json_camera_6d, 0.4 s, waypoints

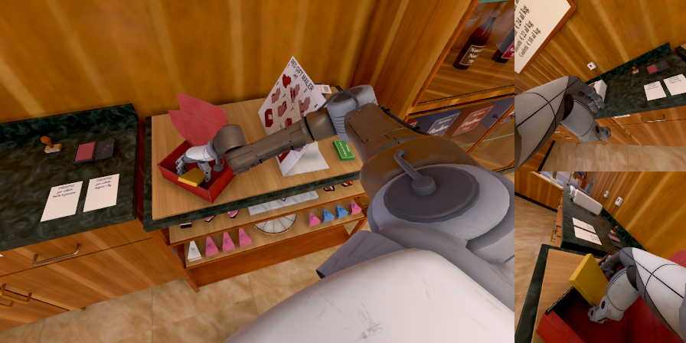R -224 17 838, -20 67 72, -95 -32 3, 72, tips 11 7 134, 25 96 136, 6 95 135, -11 96 131. L -666 157 283, -14 50 85, 65 70 -31, 40, tips 14 -22 134, 25 -79 136, 6 -78 135, -11 -79 132. Base. Head -36 50. Camera 720, 0 -65 -76
{"right": {"position": [-0.224, 0.017, 0.838], "rotation": [-0.250, 0.671, -0.698, -0.947, -0.319, 0.033], "gripper": 0.072, "thumb": [0.011, 0.007, 0.134], "index": [0.025, 0.096, 0.136], "middle": [0.006, 0.095, 0.135], "ring": [-0.011, 0.096, 0.131]}, "left": {"position": [-0.666, 0.157, 0.283], "rotation": [0.750, -0.509, 0.423, 0.647, 0.697, -0.308], "gripper": 0.040, "thumb": [0.014, -0.022, 0.134], "index": [0.025, -0.079, 0.136], "middle": [0.006, -0.078, 0.135], "ring": [-0.011, -0.079, 0.132]}, "base": [0.000, 0.000, 0.000], "head": [-0.634, 0.866]}

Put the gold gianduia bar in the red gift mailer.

{"right": {"position": [-0.224, 0.017, 0.839], "rotation": [-0.250, 0.671, -0.698, -0.947, -0.319, 0.033], "gripper": 0.062, "thumb": [0.012, 0.010, 0.134], "index": [0.025, 0.087, 0.136], "middle": [0.006, 0.087, 0.135], "ring": [-0.011, 0.088, 0.131]}, "left": {"position": [-0.666, 0.158, 0.283], "rotation": [0.750, -0.510, 0.422, 0.647, 0.697, -0.308], "gripper": 0.040, "thumb": [0.013, -0.022, 0.134], "index": [0.024, -0.079, 0.135], "middle": [0.006, -0.078, 0.135], "ring": [-0.011, -0.079, 0.132]}, "base": [0.000, 0.000, 0.000], "head": [-0.633, 0.866]}
